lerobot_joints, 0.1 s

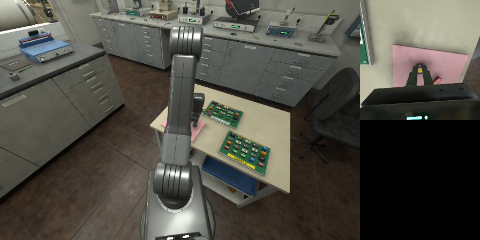R joints 13 51 97 0 32 102, 483 -167 30, 0 0 -100, -90 43 0, 14. Torso joints 408. Base. Camera -90 -8 737, 66 -6 -75, -9 -100 0
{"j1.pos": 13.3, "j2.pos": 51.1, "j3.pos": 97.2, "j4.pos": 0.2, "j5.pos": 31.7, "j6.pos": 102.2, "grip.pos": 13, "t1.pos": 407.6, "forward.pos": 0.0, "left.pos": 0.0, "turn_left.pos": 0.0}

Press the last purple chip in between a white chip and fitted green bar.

{"j1.pos": 13.3, "j2.pos": 51.1, "j3.pos": 97.2, "j4.pos": 0.2, "j5.pos": 31.7, "j6.pos": 102.3, "grip.pos": 0, "t1.pos": 407.6, "forward.pos": -0.1, "left.pos": -0.1, "turn_left.pos": 0.0}
